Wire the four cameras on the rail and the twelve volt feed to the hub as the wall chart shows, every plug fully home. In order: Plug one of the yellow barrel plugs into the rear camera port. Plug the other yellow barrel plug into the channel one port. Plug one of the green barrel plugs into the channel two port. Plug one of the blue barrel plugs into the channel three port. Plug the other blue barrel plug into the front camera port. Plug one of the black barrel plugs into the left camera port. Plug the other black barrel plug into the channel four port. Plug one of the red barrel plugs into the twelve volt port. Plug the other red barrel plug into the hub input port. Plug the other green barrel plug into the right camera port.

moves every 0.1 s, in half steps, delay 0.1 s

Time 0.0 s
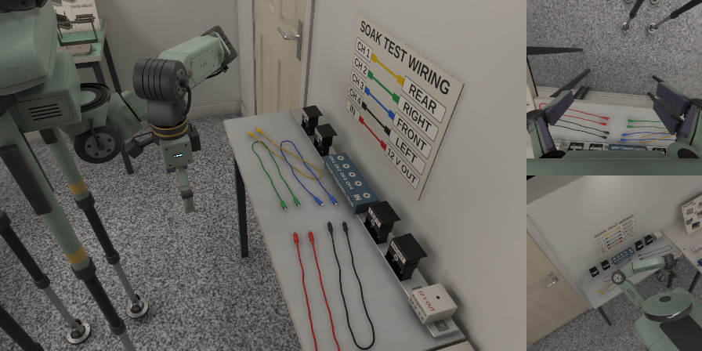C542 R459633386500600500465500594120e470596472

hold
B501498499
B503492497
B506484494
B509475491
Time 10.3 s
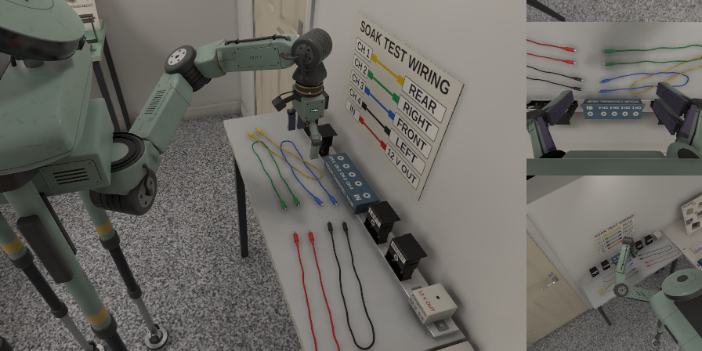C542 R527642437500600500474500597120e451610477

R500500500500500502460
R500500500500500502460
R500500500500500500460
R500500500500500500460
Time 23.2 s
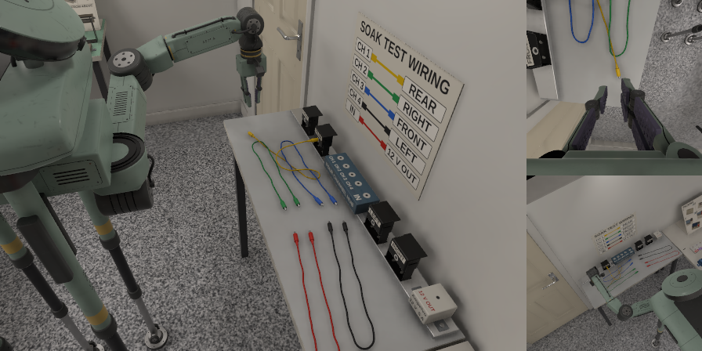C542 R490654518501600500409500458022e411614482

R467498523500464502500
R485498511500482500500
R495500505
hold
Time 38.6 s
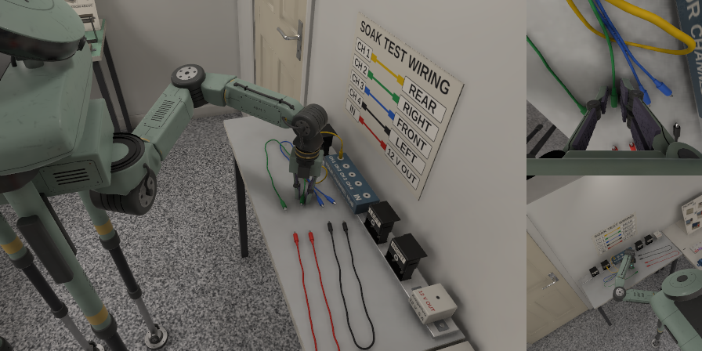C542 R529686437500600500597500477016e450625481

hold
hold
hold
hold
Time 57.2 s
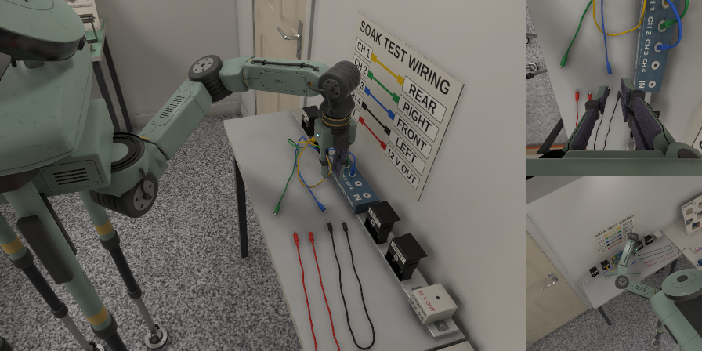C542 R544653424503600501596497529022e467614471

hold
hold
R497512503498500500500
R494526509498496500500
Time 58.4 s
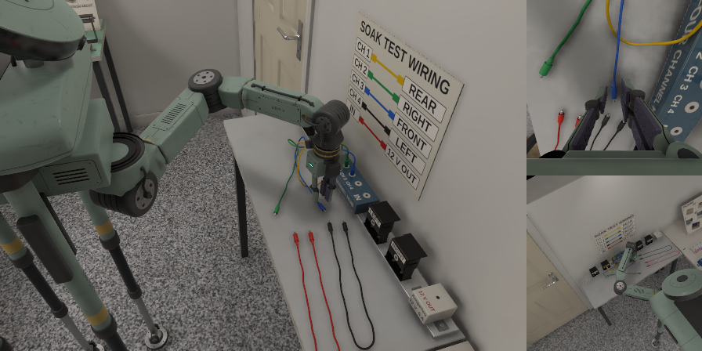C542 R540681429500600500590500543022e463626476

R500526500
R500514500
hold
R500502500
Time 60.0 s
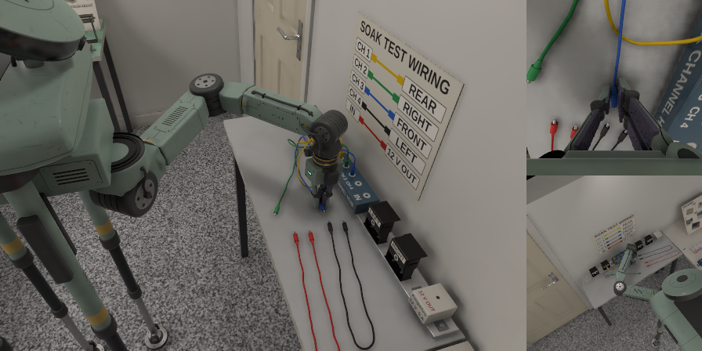C542 R540686429500600500590500543010e463629477

R500432502500498500500
R498414508500496500500e494452492
R491414529500486500500
R481426553500474500500
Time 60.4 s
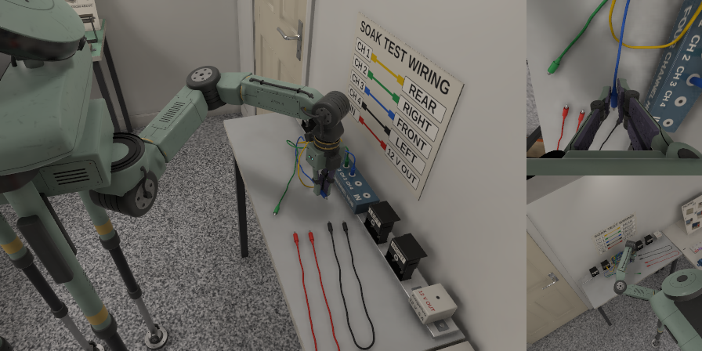C542 R539672431500600500590500545010e462624476

R469448581500462500500
R463466598500454500500e431480522
R458474609500446502500e425480520
R458474609500446502500e430484515
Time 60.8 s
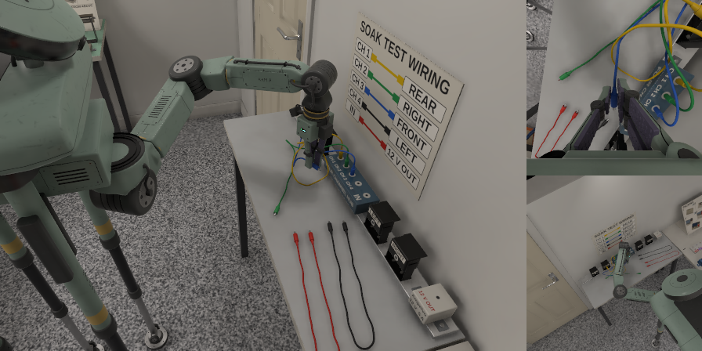C542 R533662448501600499573500568010e451618479

R462478610502448500500e439488512
R466482609502448500500e446490509
R474494613502446500500e455496507
R481506615500446500500e470500505
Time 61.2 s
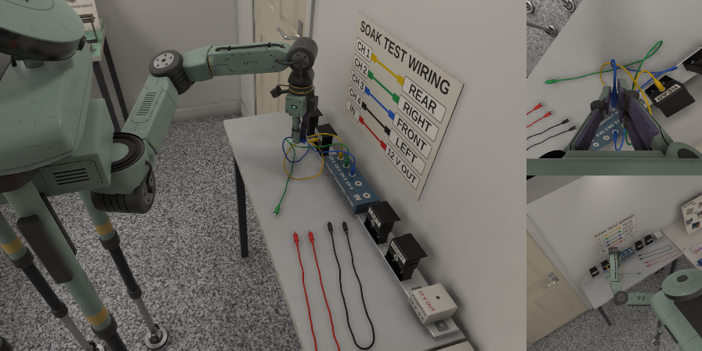C542 R525657470501600500542500591010e438615482

R488518614500448500500e483504504
R491520617502448500500
R494522616502448500500
R496524614502448500500e512514503
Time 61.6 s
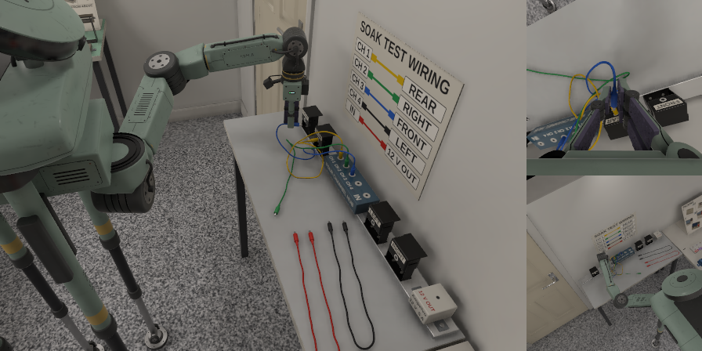C542 R522660494500600499505501600010e434616483

R500530599502456499500e516512502
R507534580504466499500e522518501
R517544554502480499500e529522501
R524548527502492500500
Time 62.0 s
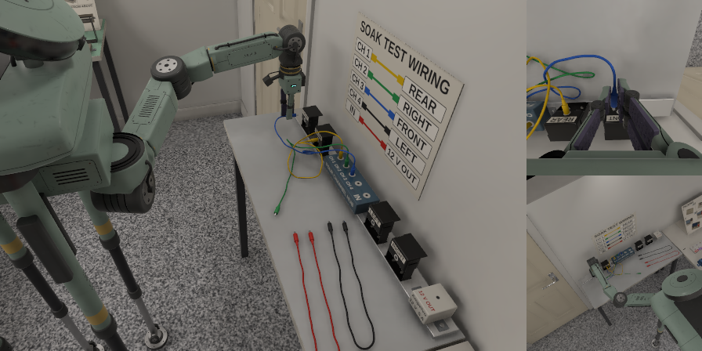C542 R522667514500600500476500597010e437620483

R522540510502498500500
R517526504
R508512500
hold
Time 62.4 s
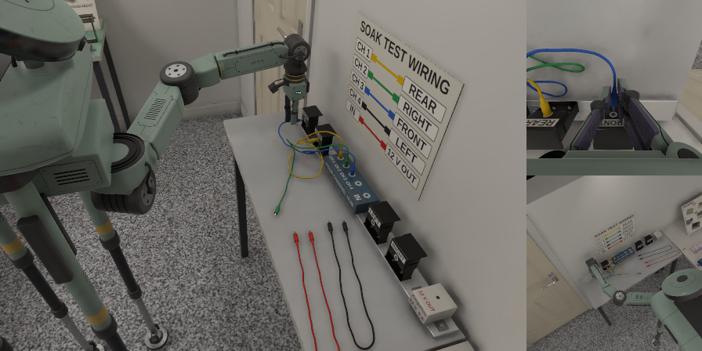C542 R526674516500600500474500597010e442624483

hold
hold
R504500501
R508500502498498500500
R514500501
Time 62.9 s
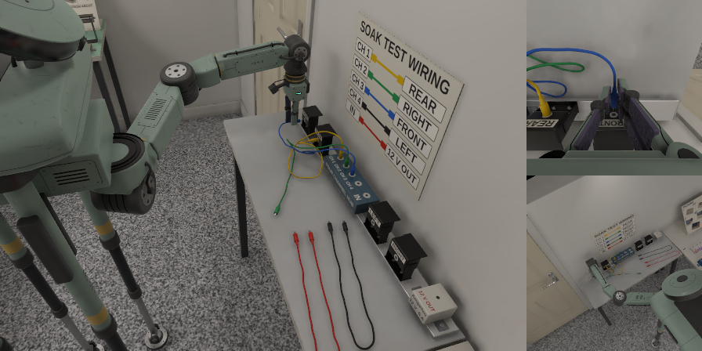C542 R526674516500600500474500597010e442624483

R516500502500500498500
R516500502
R516500504
R519500505500500498500
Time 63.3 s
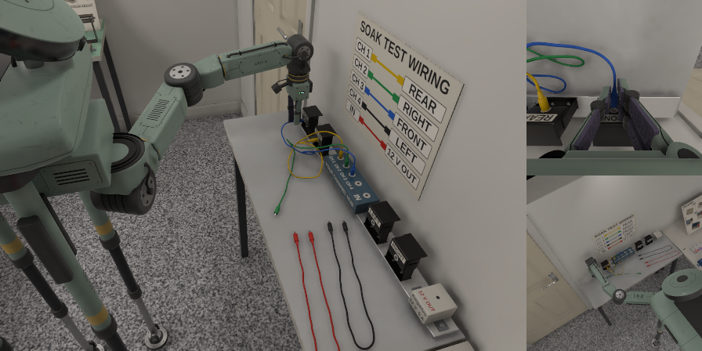C542 R528674517500600500473500596010e445624483

R521500505
R521500505503500495500
R517500504
R517500504
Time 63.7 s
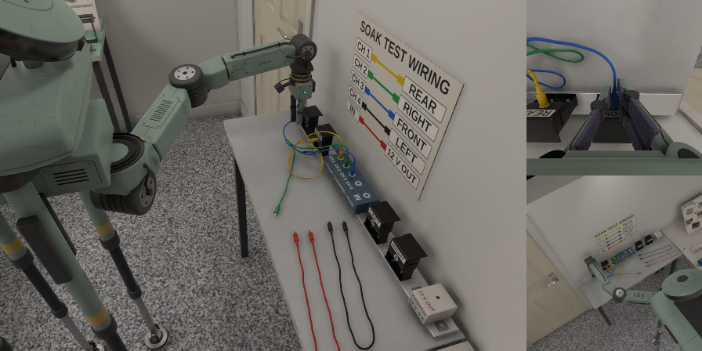C542 R530674517500600500473500596010e449625482

hold
hold
R510500502501500496500
R504500501500500498511
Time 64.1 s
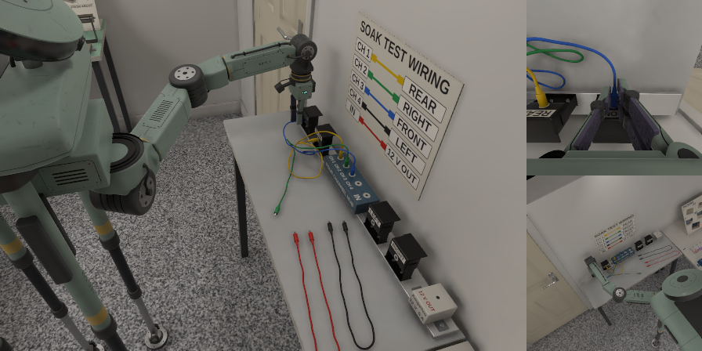C542 R530674517500600500473500596010e449625482

R502500500
hold
hold
hold
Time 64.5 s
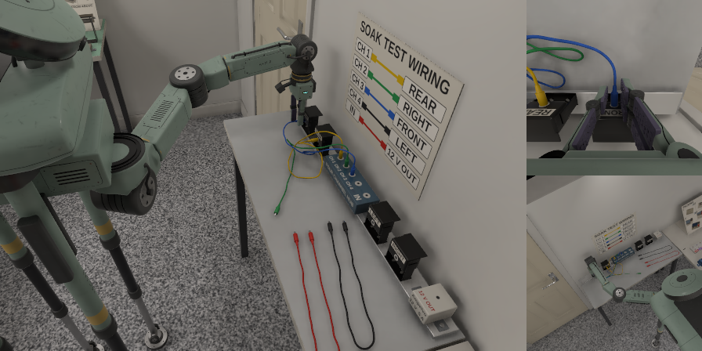C542 R531674517500600500474500596021e449625482

R500500500
R500498500
R500488500
R500476500
R497454495e501474494
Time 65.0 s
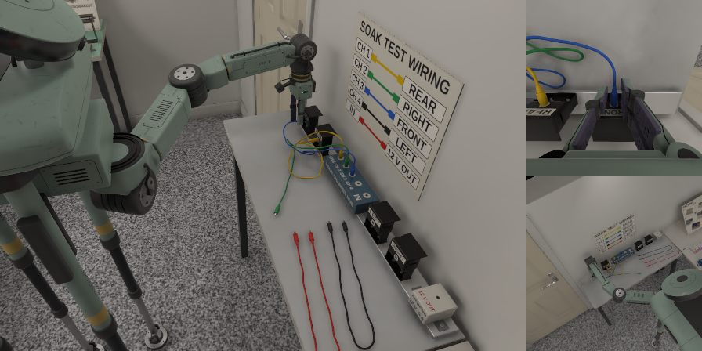C542 R531673517501600500473500596021e448625482

R497438489500496500500e500460490
R497434470500490500500
R501446447500482500500
R510468420500472500500
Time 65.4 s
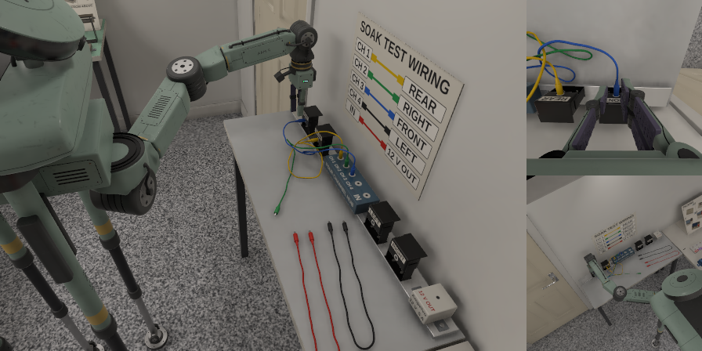C542 R530662515501600500470500595021e448618480

R515484401500462500500e488478497
R520492389498458501500e496476493
R520494389498458501500
R522496388498460500500
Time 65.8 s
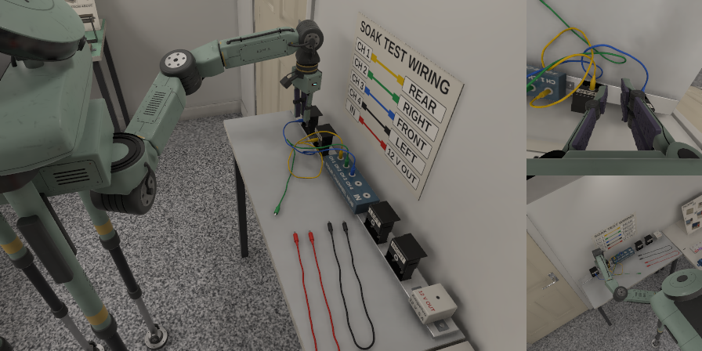C542 R533657496501600501448500585021e445613479

R522496388498460500500e516480487
R522494386498458500500e521474483
R522494388498458500500e528474480
R522494386498458500500e535492484
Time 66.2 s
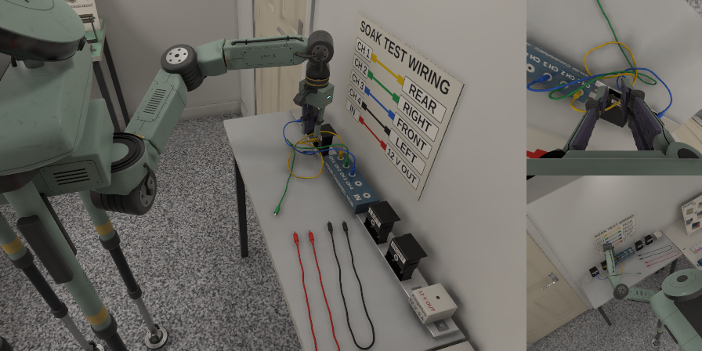C542 R538656473501600501426500567021e448609477

R521494390498458500500e543504486
R522496388498458500500
R522496388500458500500e549500477
R522494388500458500500e556504473
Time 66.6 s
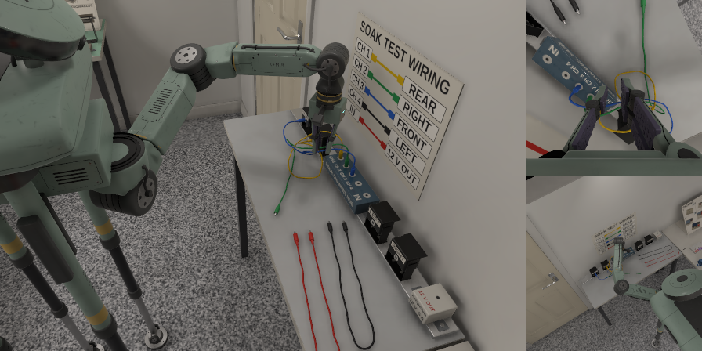C542 R542655450501600500409500542021e456607473

R522494388498458500500e555498469
R521496394498462500500e552490464
R519494400498464500500e556506467
R515496425500472500500e546514474
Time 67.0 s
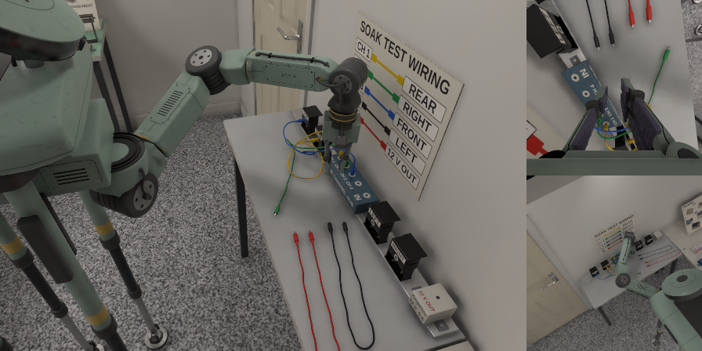C542 R547654427500600501401500514021e467606467

R510498453498480500500e529508483
R504498476
hold
R500502500500500500500
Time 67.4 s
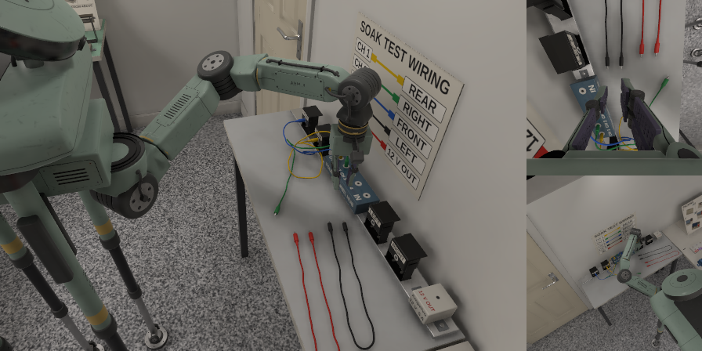C542 R549653415500600500400500499021e474608463

hold
R500502500
R504510493
R508522484500500502500
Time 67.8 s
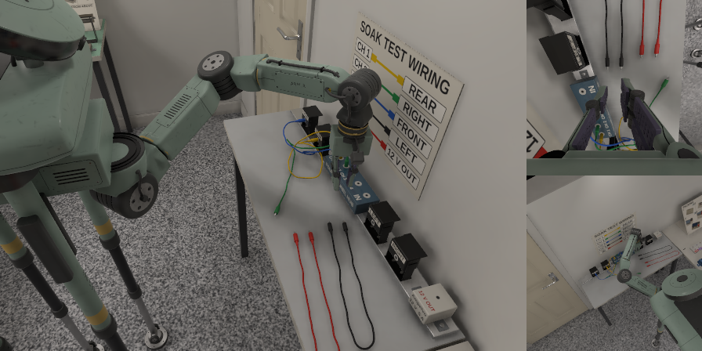C542 R549654415500600500400500499021e474608463

R516544471
R520564460
R518578459e530530487
R515584465e525532492
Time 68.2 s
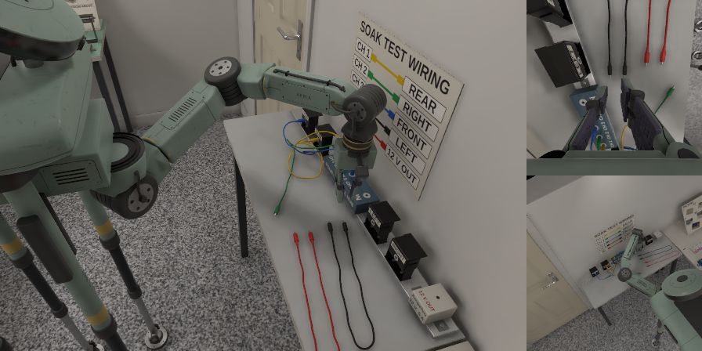C542 R552662410499600500400499499021e479612461

R509584480e519538499
R505582489e511538505
R503564497e505528505
R500546498
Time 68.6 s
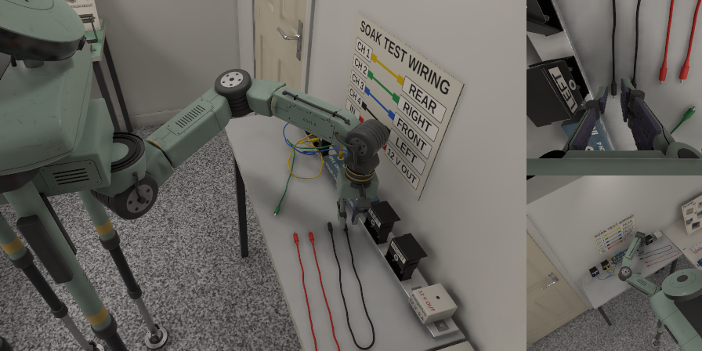C542 R555679405499600500400499499021e484619460

R500530500
R500518502
hold
hold
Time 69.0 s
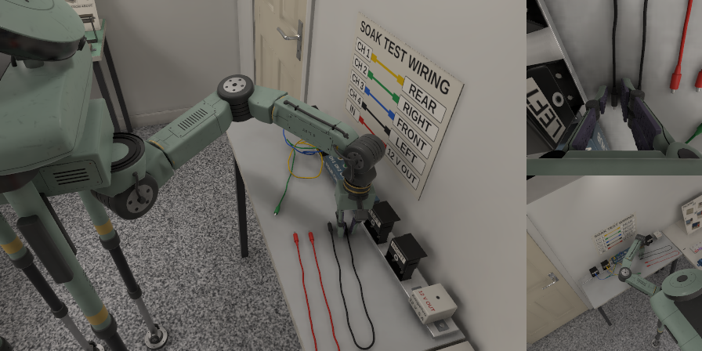C542 R555686405499600500400499499021e484623460

R500498500500502500479
hold
R500500500
hold
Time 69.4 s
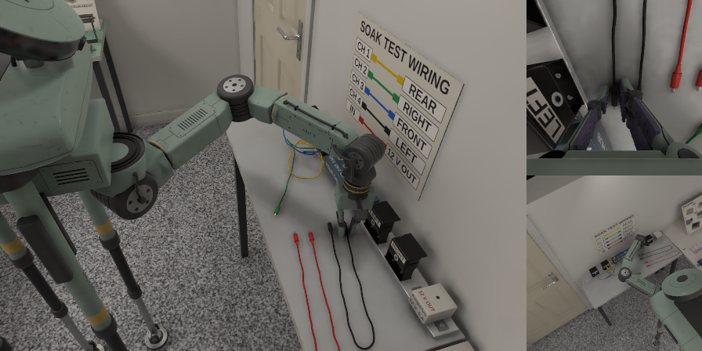C542 R555686405499600500400499500014e484623461

hold
hold
hold
hold
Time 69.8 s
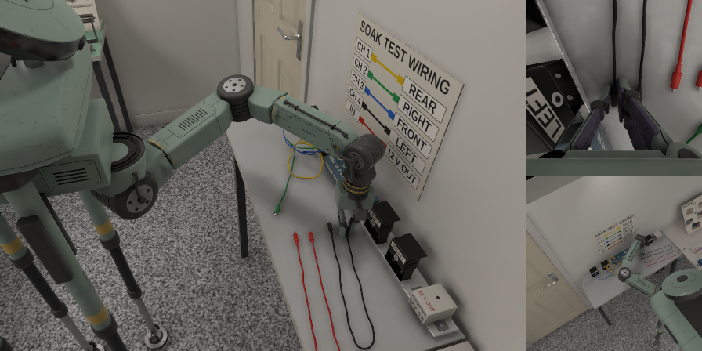C542 R555686405499600500400499500010e484623460

hold
hold
R500484500
R500464500
R500434500
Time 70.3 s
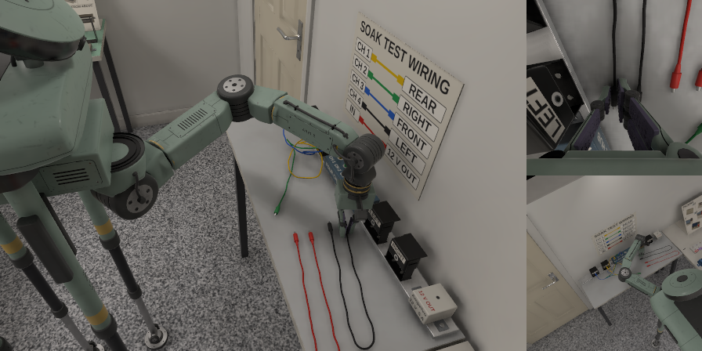C542 R555685405499600500400499500010e484622460

R499416498500504500500e494460490
R497416495500520500500e495460488
R494430490500540500500e499472489
R492454483500562500500e502488492
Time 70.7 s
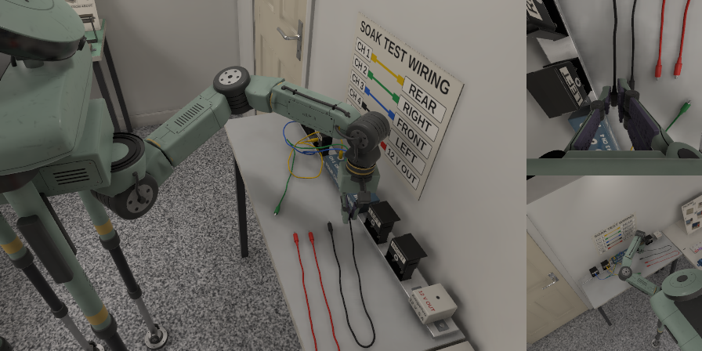C542 R554670405500600500400500505010e483615459

R490474481500576500500e505502495
R493488480500584500500e509512496
R496494483500584500500e511516497
R500502484502586500500e514518493
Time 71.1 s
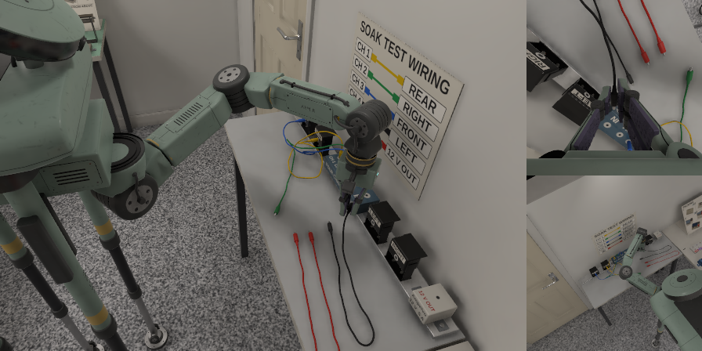C542 R553663401500600500415500553010e484615458

R504508484502584500500e514520493
R510518486500572500500e517522492
R515526491500554500500
R521538499500534500500
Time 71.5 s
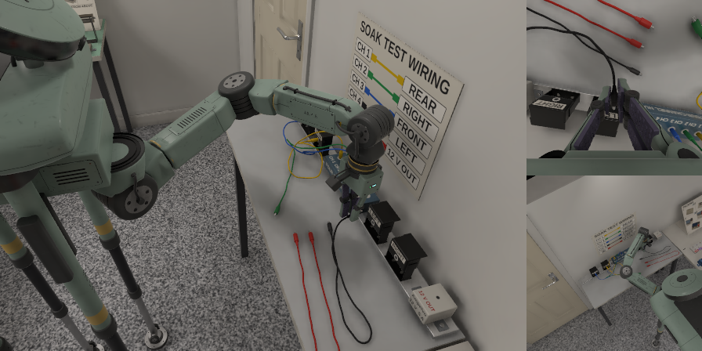C542 R554665398500600500458500591010e487619456

R524544504500516500500
R521536505
R514524503500502498500
R508512502
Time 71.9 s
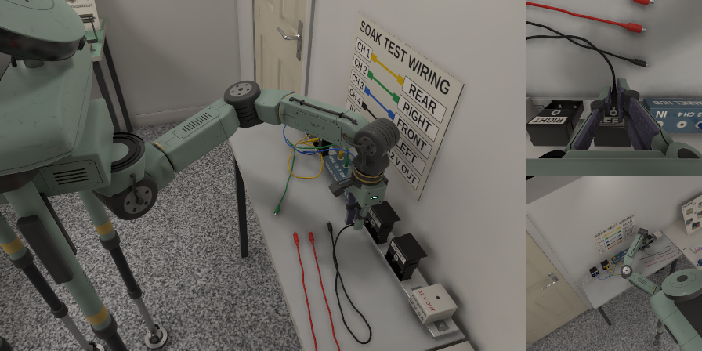C542 R558673398500600500473500596010e489624455

hold
hold
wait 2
R502498500
R506498501
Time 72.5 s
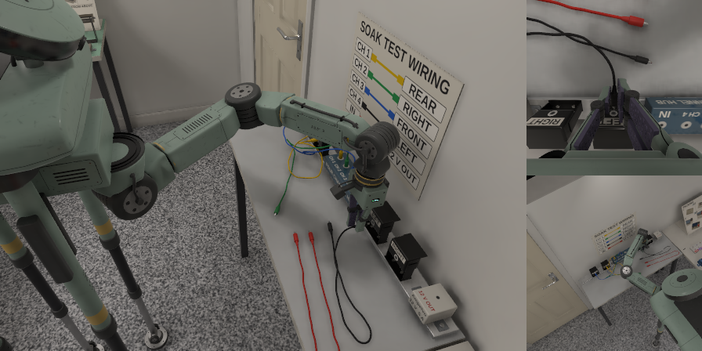C542 R559674398501600500474500596010e490625455

R512498503
R514500503
R516500502
R516500502500498498500
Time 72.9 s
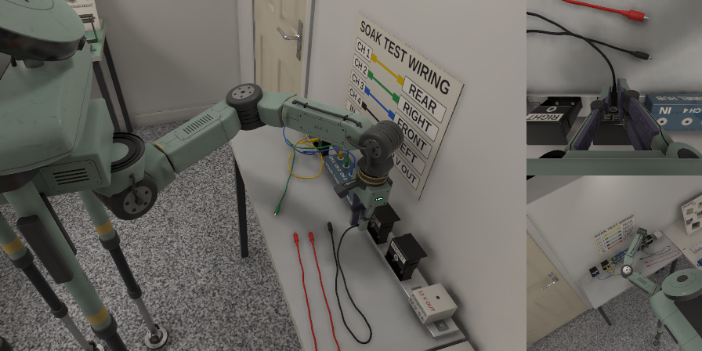C542 R561674399500600500474500597010e490625454

R517500504501498496500
R521500505e501494496
R521500507
R517500504501500496500
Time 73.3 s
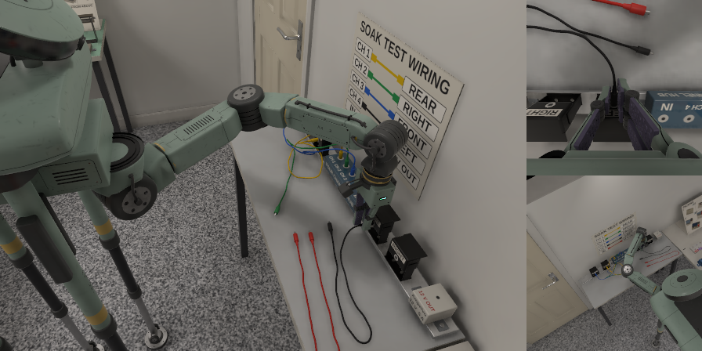C542 R563674399500600500473500596010e492625453

hold
hold
R507500504
R501500502499500498511
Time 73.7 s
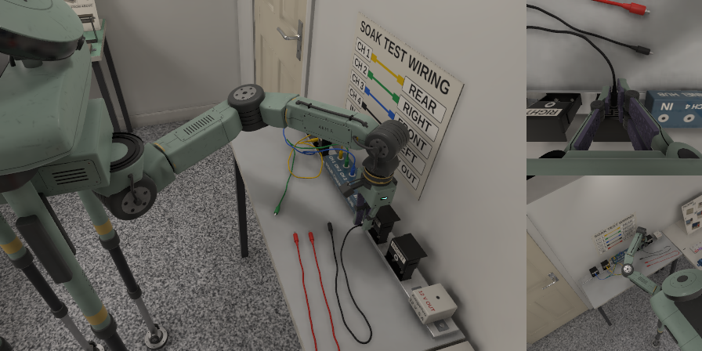C542 R563674399500600500473499596010e492625452

hold
R500500500
hold
R498498500
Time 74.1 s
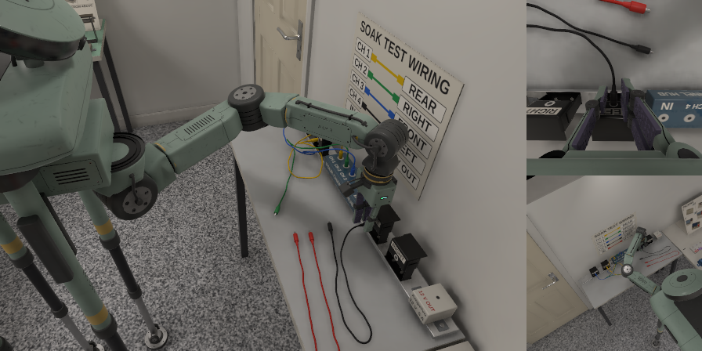C542 R563674399500600500473500596021e492625453

R500490502
R500478500
R496458499
R492442500500496500500e496464493
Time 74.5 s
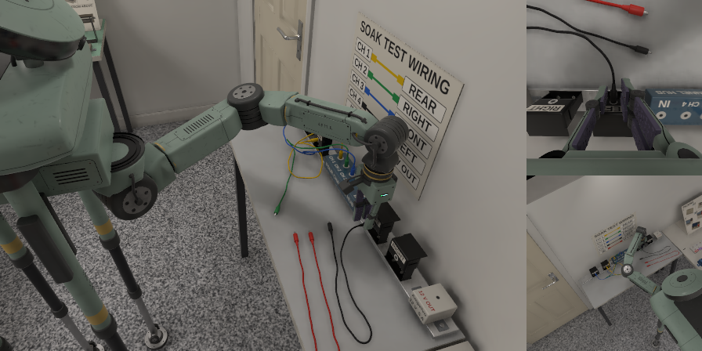C542 R563671399500600500473500596021e491624453

R484436506500482500500
R478444513500468500500
R472460522500450500500
R468476529500434500500
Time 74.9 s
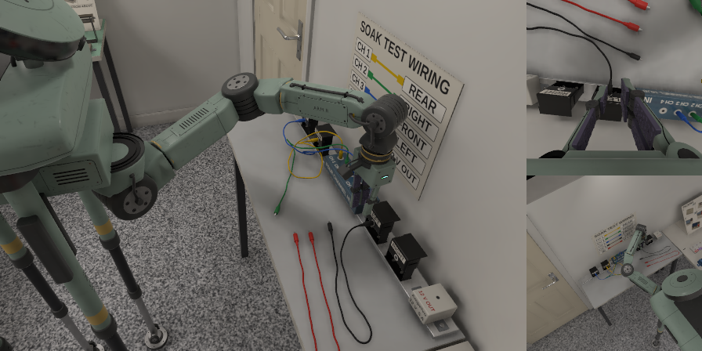C542 R560659401501600500458500591021e489618453

R467486533500424502500e464478528
R466490535500420502500e460474527
R466490535500420502500e458474527
R466490535500422502500e458478527
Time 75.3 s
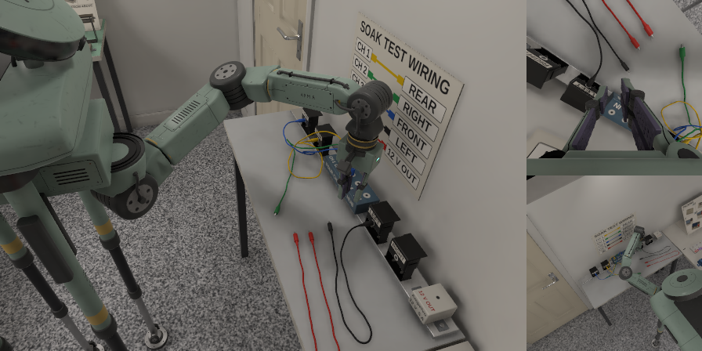C542 R552656408500600500417500556021e482613459

R469490533500426500500e459476523
R470492530500432500500e462478519
R478494523500448502500e469484515
R486494515498466501500
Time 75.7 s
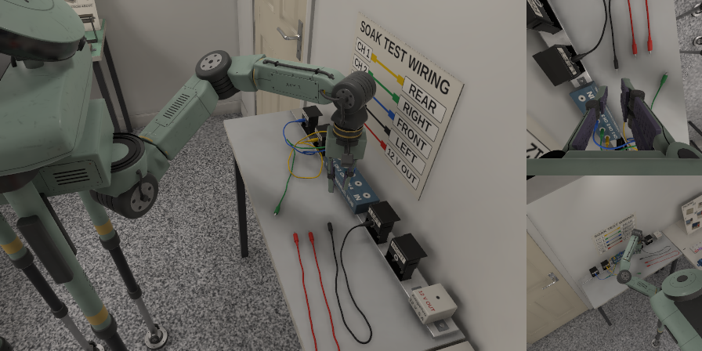C542 R546654414501600500400500509021e473608464

hold
R498500501500496500500
R500500500
hold
R500502500
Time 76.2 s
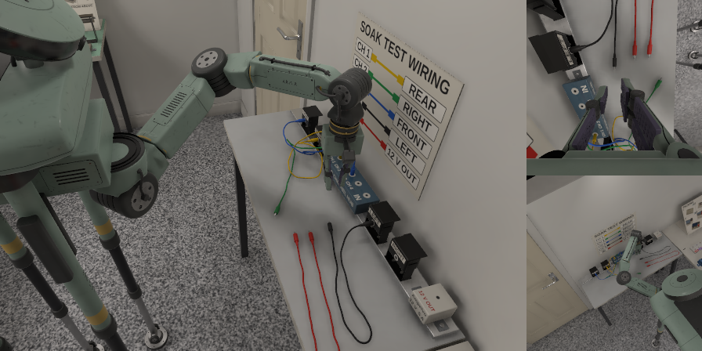C542 R545653416500600500400500498021e470607465

R500510492502500500500
R500524484
R502544469
R501564457
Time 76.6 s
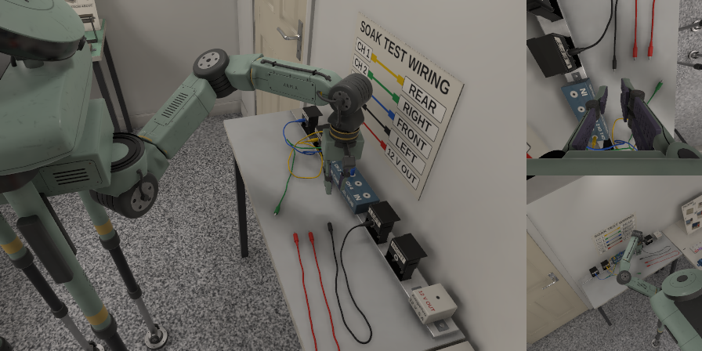C542 R545657414500600501400500498021e471607465

R501580455e524526494
R501584465
R500586477
R499580489
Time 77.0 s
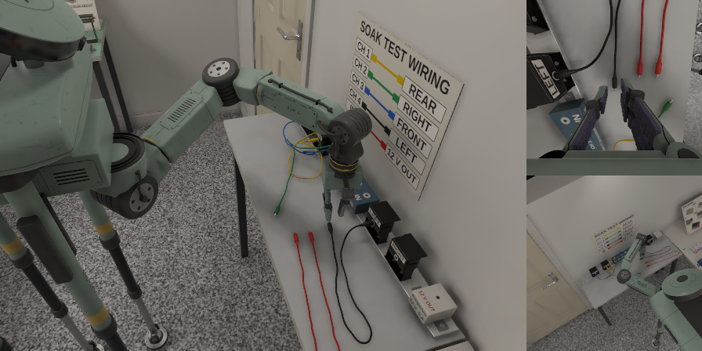C542 R545673405500600501400500498021e476613464

R499562498
R500546500e503518505
R500528500e502506500
R500516500
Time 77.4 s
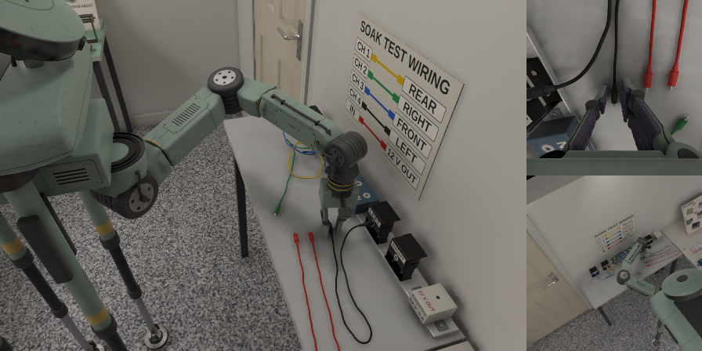C542 R545685405500600501400500498021e478619465

R500506500
hold
R500498500500500500478
hold
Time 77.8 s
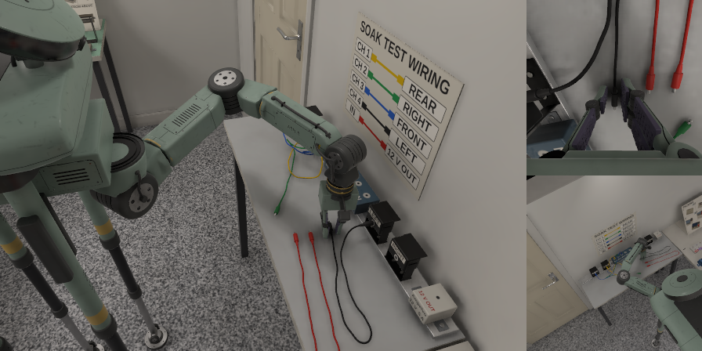C542 R545686405500600500400500498021e478620465

R500500500
hold
hold
hold
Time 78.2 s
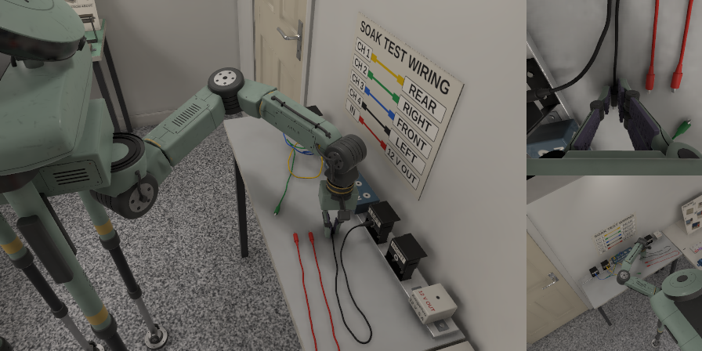C542 R545686405500600500400500498011e478620465

hold
hold
hold
hold
R500486500
